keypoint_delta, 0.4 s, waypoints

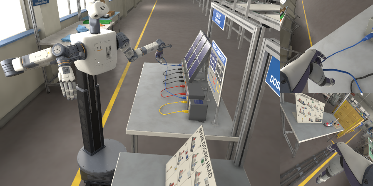R -351 538 1066, 0 100 0, 40 0 -92, 96, tips 15 -12 123, 21 106 124, 4 106 125, -13 107 122, -28 104 102. L 218 779 2232, 3 98 -21, -2 -21 -98, 51, tips 15 -2 124, 15 -91 125, 6 -43 74, -10 -40 66, -22 -39 59. Base. Camera 863, 0 45 89, 100 0 0

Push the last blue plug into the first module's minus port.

R500500500 L498445499500499496501501505t500500500i500500500l501500500 B500500500
